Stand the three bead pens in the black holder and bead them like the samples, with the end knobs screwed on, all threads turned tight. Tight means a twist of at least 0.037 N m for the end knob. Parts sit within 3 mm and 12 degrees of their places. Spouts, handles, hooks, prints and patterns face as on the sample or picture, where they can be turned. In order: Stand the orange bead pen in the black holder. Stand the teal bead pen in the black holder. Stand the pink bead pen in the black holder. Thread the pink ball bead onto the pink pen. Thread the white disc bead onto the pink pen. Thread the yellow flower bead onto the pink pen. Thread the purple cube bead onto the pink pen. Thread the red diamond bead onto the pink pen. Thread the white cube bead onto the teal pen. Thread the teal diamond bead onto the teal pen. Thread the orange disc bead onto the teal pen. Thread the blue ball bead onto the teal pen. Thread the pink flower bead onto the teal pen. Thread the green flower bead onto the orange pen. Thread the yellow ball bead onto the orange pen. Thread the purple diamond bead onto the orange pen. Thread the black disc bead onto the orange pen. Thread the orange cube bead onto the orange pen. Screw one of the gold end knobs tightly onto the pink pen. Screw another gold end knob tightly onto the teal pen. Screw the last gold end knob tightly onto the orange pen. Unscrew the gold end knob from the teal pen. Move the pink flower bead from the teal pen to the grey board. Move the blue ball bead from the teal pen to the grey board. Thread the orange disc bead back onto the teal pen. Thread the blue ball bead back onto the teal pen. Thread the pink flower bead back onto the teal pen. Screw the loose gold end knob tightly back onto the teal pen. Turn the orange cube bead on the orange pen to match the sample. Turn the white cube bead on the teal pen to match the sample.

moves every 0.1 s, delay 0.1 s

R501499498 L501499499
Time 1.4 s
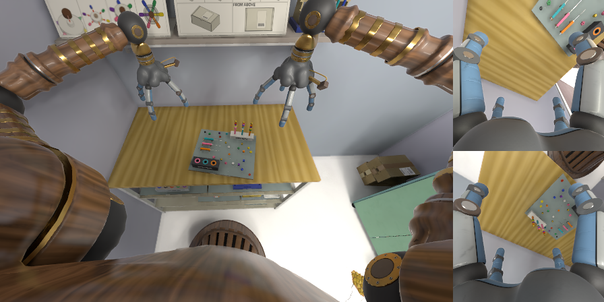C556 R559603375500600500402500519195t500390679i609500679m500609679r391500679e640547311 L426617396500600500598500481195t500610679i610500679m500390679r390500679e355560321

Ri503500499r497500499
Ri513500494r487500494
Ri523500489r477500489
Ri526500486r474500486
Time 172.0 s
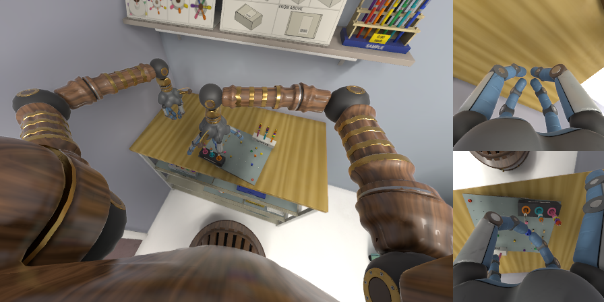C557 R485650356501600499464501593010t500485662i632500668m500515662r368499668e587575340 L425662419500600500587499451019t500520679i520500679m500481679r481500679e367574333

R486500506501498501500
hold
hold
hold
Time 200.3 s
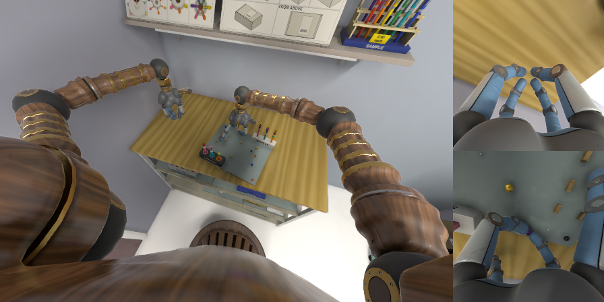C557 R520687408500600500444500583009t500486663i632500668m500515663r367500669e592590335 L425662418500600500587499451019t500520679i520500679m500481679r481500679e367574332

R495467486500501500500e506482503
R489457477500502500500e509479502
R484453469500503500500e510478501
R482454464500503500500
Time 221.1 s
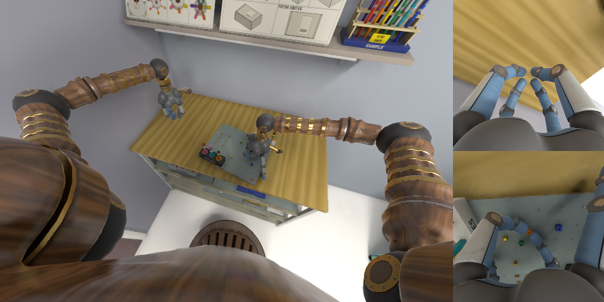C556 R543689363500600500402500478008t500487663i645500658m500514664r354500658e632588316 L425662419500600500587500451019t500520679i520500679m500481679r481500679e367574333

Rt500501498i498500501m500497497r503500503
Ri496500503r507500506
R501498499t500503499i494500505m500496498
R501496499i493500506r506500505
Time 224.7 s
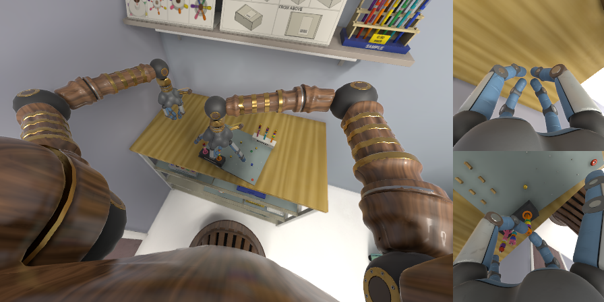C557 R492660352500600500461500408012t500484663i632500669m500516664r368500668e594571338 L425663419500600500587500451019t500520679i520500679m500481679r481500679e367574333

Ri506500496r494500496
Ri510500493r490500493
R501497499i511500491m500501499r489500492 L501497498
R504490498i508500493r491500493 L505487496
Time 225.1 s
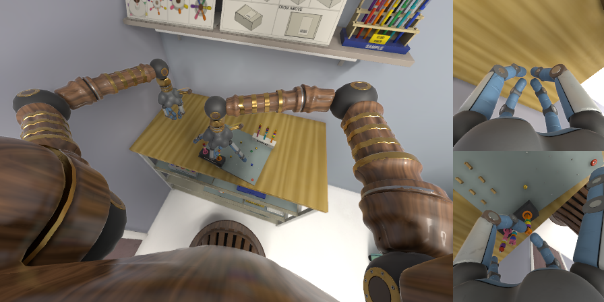C557 R492659352500600500461500408018t500481663i641500662m500519663r360500663e594571338 L425662418500600500587499451019t500520679i520500679m500481679r481500679e367574333

R510484497i504500496 L510477492
R523487494r497500497e521492494 L520480485
R537495490i505500496e533493489 L531490477500499500500
R550499488r499500499e545497482 L542496470e507499507
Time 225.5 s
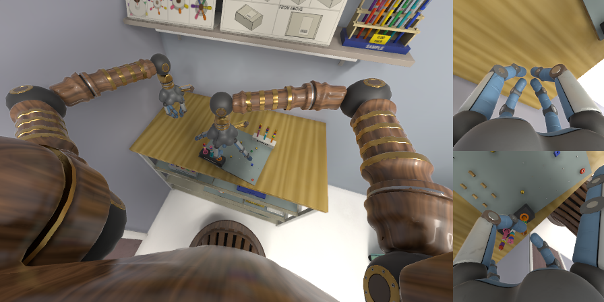C556 R502655350500600500460500408018t500481663i640500663m500519663r355500658e604567335 L434655413500600500588500452019t500520679i520500679m500481679r481500679e367571333

R558499487i505500496e552498476 L549498465e511501510
R561500485i504500496e554496471 L552499462500499500500e512503511
R561500485e552495468 L553499462e515505513
R560500486e550495464 L552499462499499500500e519506516
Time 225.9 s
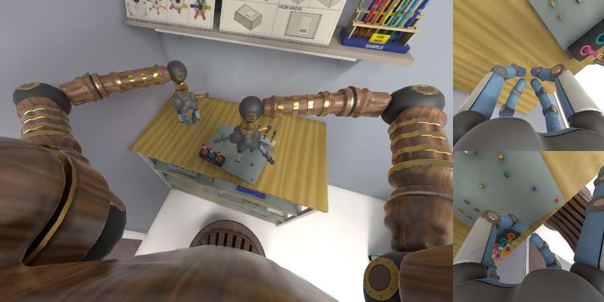C556 R527654345499600500461500408018t500481663i645500658m500519663r354500657e628565322 L456655397500600501588501453019t500520679i520500679m500481679r481500679e370571337

R560500486e548494460 L552499462499499500500e524506519
R561500486e546493456 L552500462499499500500e527507520
R561500486e544492453 L553500462e530507521
R561499486e540491450 L553499462500499499500e533507521
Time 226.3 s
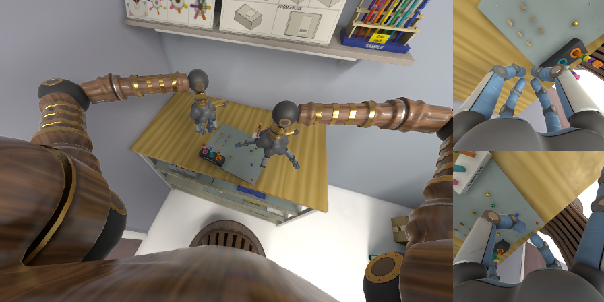C556 R554655339499600500461500408018t500481663i646500657m500519663r354500657e650562302 L479655381500600500589501454019t500520679i520500679m500481679r481500679e382573346

R560499485e536490448 L551500463e537508521
R560500485e532490446 L548505465499499500500e538510520
R560500486e528491445 L543514468499498500500e538515517
R558499487e523491446 L533530476e530524510
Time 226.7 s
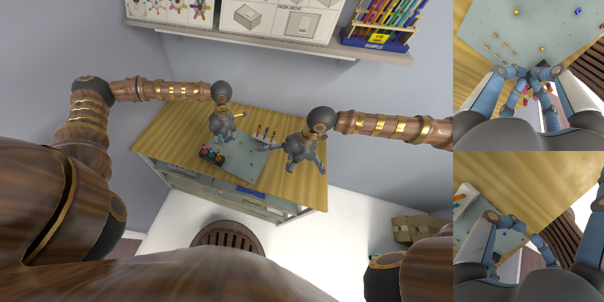C556 R581655333499600500461500408018t500481663i646500657m500519663r354500657e665558277 L500658366499600500590501456019t500520679i520500679m500481679r481500679e397578355

R554500487e518491450 L522544483e523529504
R542500490 L510542491e514525500
R529499493 L502531497
R514499496 L498516499
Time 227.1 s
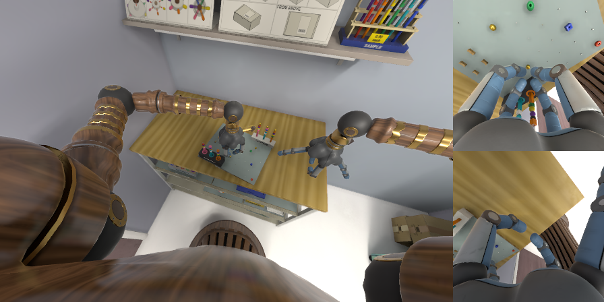C556 R601655329499600500461500408018t500481663i646500657m500519663r354500658e671554258 L507675361499600500590501457019t500520679i520500679m500481679r481500679e404588355

hold
L498500500
R499499500
hold
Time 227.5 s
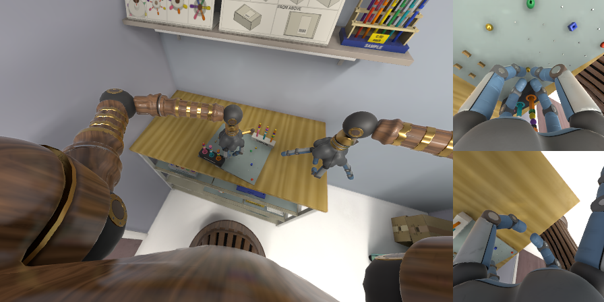C556 R602655329499600500461500408018t500481663i646500657m500519663r354500658e672554257 L507677361500600500590500456019t500520679i520500679m500481679r481500679e404589355

hold
R497499499 L498499500
R496499500 L497499500
L497499500
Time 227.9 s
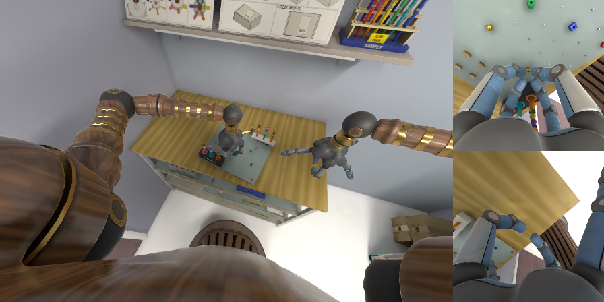C556 R602655329499600500460500408018t500481663i646500657m500519663r354500658e671554258 L506677361500600500590500456019t500520679i520500679m500481679r481500679e403589355

hold
hold
L500508499500495500500
L500516499501492500500
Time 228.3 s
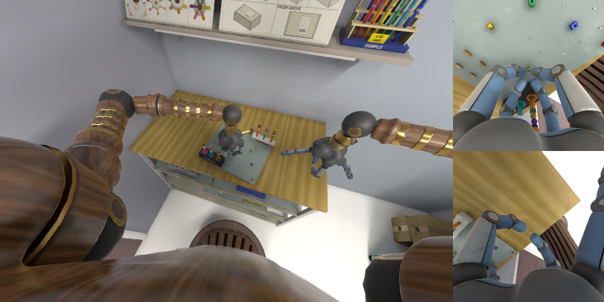C556 R601655329500600500460500408018t500481663i646500657m500519663r354500658e671554258 L506678362500600500591500459019t500520679i520500679m500481679r481500679e404590354

L499517499501495499500
L499514498500498499500t500496500i497500500m500503500r502500500e502507498
L499509498t500494500i495500500m500505500r504500500
L499503499i494500500
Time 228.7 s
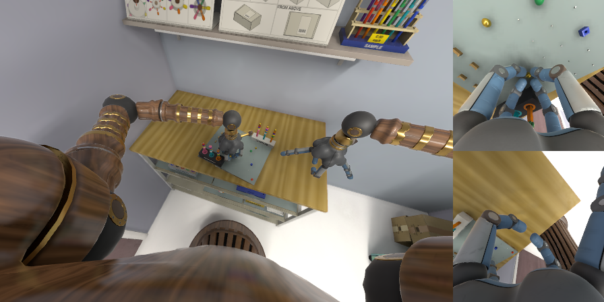C556 R601655329500600500460500408018t500481663i646500657m500519663r354500658e671554258 L506685361500600500593500464014t500517679i518500679m500483679r482500679e404594353

R499499499 Lt500496500i495500500m500505500r505500500
Lt500497499i496500498m500503499r503500499
Lt500495497i494500496m500507496r506500497
Lt500496497i495500496m500505496r503500497
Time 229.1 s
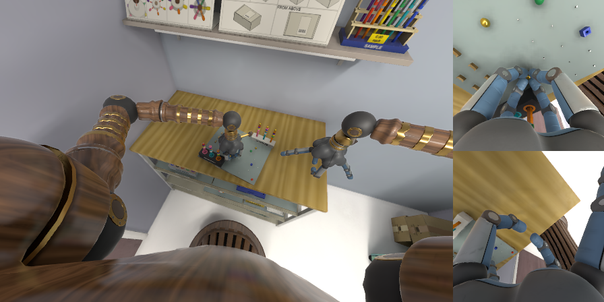C556 R601655329499600500460500408018t500481663i646500657m500519663r354500658e671554258 L506685361500600500593500464008t500513679i514500679m500486679r486500678e404594353

Lt500498499i497500499m500503498r502500499
Lt500499500i499500500m500501500r500500501
Lt500501501i501500501m500499501r499500501
Lt500502500i502500500m500498500r498500500
